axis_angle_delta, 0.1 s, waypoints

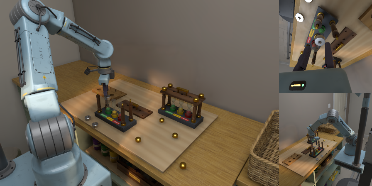R 457 220 168, 0 0 -100, 75 67 0, 41. Base. Camera -135 -514 614, 67 59 -45, 65 -76 -1

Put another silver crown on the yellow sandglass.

position: -3.3 2.7 1.9; rotation: 0.00 -0.01 1.00 11.5; gripper: 4.5
